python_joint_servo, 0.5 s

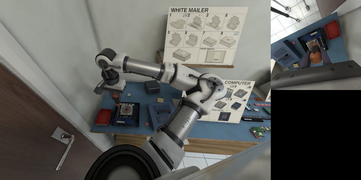R joints 69 103 -69 128 -67 98 -86, 584 -14 240, 0 -1 -100, 51 86 -1, 31. Torso joints 677. Base. Head -16 45. Camera 248 -23 621, 68 -20 -71, -28 -96 0
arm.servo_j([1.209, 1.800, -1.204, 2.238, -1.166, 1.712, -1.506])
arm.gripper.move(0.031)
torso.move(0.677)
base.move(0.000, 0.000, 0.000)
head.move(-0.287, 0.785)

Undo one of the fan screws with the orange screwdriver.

arm.servo_j([1.209, 1.776, -1.201, 2.240, -1.182, 1.728, -2.654])
arm.gripper.move(0.021)
head.move(-0.285, 0.785)
